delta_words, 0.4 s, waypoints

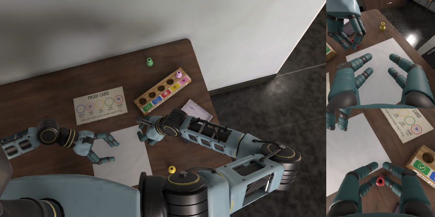R -136 961 274, -55 83 12, 21 0 98, 9, tips 19 -13 131, 19 12 131, -19 13 128, -19 -14 129. L -249 919 191, 75 64 -16, -21 0 -98, 36, tips 18 26 131, 19 -26 131, -19 -25 131, -19 26 131. Base. Camera 998, -7 93 35, 100 7 0

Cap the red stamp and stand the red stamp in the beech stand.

R right 10 up 44 away 41 tipaway 0i500500500m500484493r500516493 L near 1 open 1t500500500i500500500m500500500r500500500 B500500500
